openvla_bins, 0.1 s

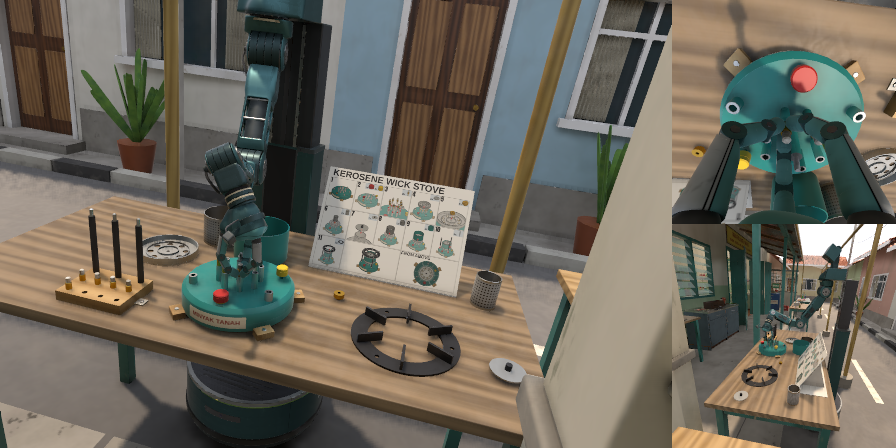R -210 104 997, -14 91 39, -78 -34 52, 6, tips 0 -8 149, 10 6 151, -13 7 151. Base. Camera 595, 12 -92 -36

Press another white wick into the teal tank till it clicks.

128 128 128 128 128 128 11 128 127 128 129 128 127 127 128 128 128 128 128
